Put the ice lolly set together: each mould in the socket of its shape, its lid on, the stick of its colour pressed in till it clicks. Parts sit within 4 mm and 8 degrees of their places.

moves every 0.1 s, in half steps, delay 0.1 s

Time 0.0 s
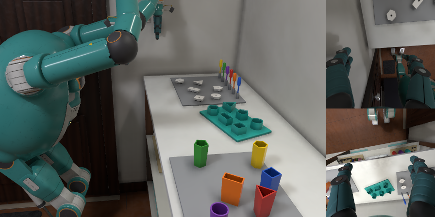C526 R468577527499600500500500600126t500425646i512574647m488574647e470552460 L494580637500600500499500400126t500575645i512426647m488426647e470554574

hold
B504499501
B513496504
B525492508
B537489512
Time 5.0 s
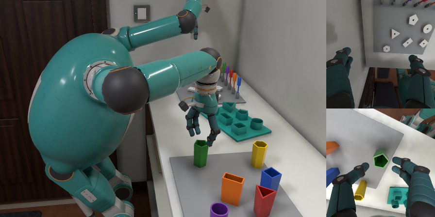C526 R529619445500600500448500586052t500465645i512534646m488534646e481555389 L539580638500600500512500401126t500575645i512426647m488426647e523554573

R500528500
R500520500
R500510500
hold
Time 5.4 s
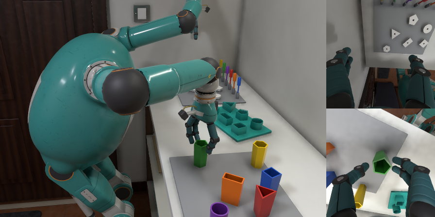C526 R529623445500600500448500586052t500465645i512534646m488534646e481555389 L539580638500600500513500401126t500575645i512426647m488426647e523554573

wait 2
Rt500505500i500495500m500495500
hold
Rt500505500i500495500m500495500
Rt500505500i500495500m500495500
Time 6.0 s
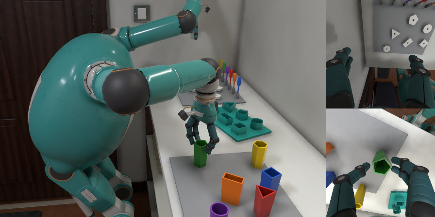C526 R529623445500600500448500586045t500469646i512530646m488530646e481555389 L539580638500600500513500401126t500575645i512426647m488426647e523554573

Rt500505500i500495500m500495500
Rt500505500i500495500m500495500
Rt500505500i500495500m500495500
Rt500505500i500495500m500495500
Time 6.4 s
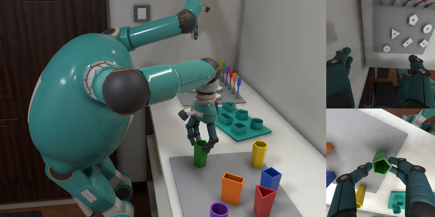C526 R529623445500600500448500586033t500474646i512525647m488525647e481555389 L539580638500600500513500401126t500575645i512426647m488426647e523554573

Rt500502500i500499500m500499500
Rt500506498i500496499m500496499
Rt500511496i500493497m500492497
Rt500512496i500491497m500491497
R503490505t500512496i500490497m500490497
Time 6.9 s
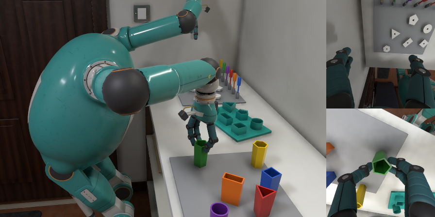C526 R529623445500600500448500586030t500476645i512523646m488524646e481555389 L539580638500600500513500401126t500575645i512426647m488426647e523554573

R510468516500502500500
R523462536500506500500
R541474563500510500500
R553484579500512500500
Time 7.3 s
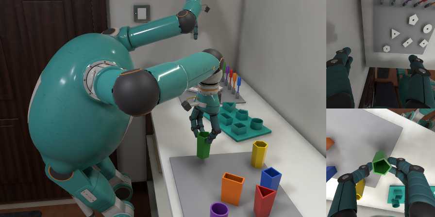C526 R535617453500600501452500588030t500476645i512523646m488523646e492558391 L538580638500600500513500401126t500575645i512426647m488426647e523554573

R558484585500514500500e609522553
R558484587500514500500
R556484585500512500500
R556486585500512500500
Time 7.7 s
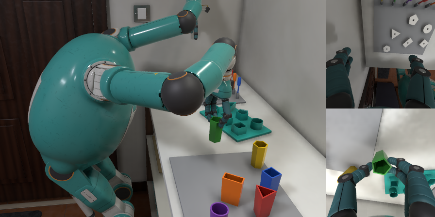C526 R547614472499600500461499592030t500476645i512523646m488523646e515563405 L539580638500600500513500401126t500575645i512426647m488426647e523554573

R556486585500514498500
R556486585500514498500
R554484583500512500500
R556484583500512498500e550492588
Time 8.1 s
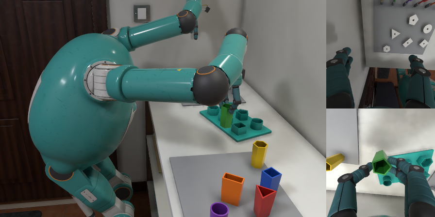C526 R560610490499600500470500596030t500476645i512523646m488523646e530564423 L539580638500600500513500401126t500575645i512426647m488426647e523554573

R556486587500514498500
R556486585500514498500
R556484585500512498500
R554488583500512498500
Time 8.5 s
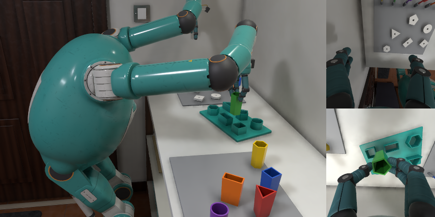C526 R572607509499600500480500598030t500476645i512523646m488523646e539563444 L539580638500600500512500401126t500575645i512426647m488426647e523554573

R553496579500512498500
R541510563500510498500
R523528534500506498500
R510530512
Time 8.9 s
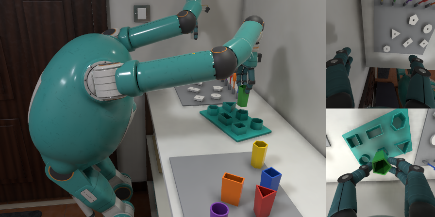C526 R581609522500600499487501599030t500476645i512523646m488523646e541564461 L539580638500600500513500401126t500575645i512426647m488426647e523554573

R504516503
hold
hold
hold
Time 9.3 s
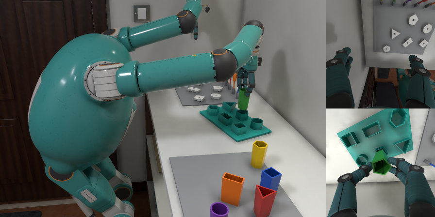C526 R581612522500600500488500599030t500476645i512523646m488523646e541565461 L539580638500600500513500401126t500575645i512426647m488426647e523554573

hold
R502510500
R502522500e500502498
R502530500e501508496
R500532500
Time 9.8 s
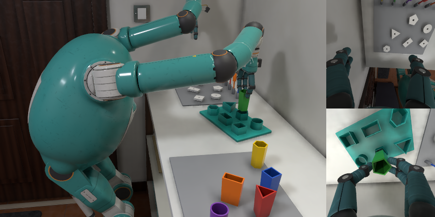C526 R582615522500600500488500599030t500476645i512523646m488523646e541566460 L539580638500600500513500401126t500575645i512426647m488426647e523554573

R500534500
R500530500
R500524500
R500518500
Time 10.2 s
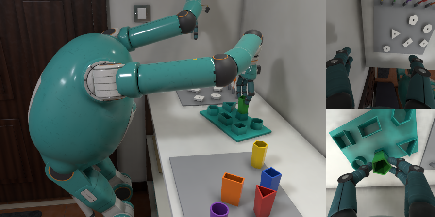C526 R582621522500600500487500599030t500476645i512523646m488523646e542570460 L539580638500600500513500401126t500575645i512426647m488426647e523554573

R500510500
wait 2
Rt500506498i500495499m500495499
R500500500t500499500i500499500m500499500
Rt500499500i500502500m500502500
R500498500t500498500i500503500m500503500
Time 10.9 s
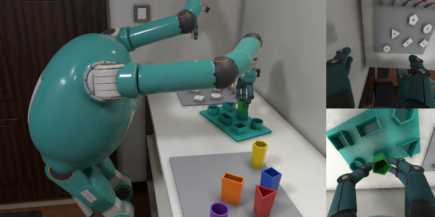C526 R582623522500600500487500599033t500474645i512525646m488525646e542570460 L539580638500600500513500401126t500575645i512426647m488426647e523554573

Rt500497500i500504500m500504500
R500492500t500492500i500508500m500508500
R500464498t500491500i500508500m500508500
R499440492
R496448459502504498500
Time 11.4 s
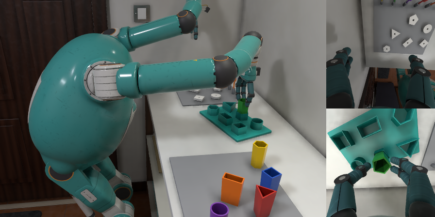C526 R582618522500600500487500599049t500466645i512532646m488533647e542567460 L539580638500600500512500401126t500575645i512426647m488426647e523554573

R493472424500508500500e488482428
R492490404500510502500
R491496400500510500500
R490502402500510500500
